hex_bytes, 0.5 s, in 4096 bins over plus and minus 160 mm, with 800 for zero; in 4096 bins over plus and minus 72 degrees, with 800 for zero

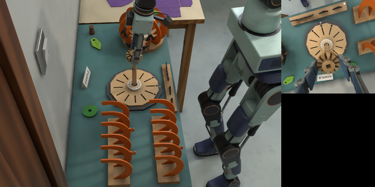R -13 846 910, -15 99 -1, 6 0 -100, 55. Base. Camera 1848, 1 76 65, 100 -1 0

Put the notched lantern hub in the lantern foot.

8177F683A800800800AD3800800800
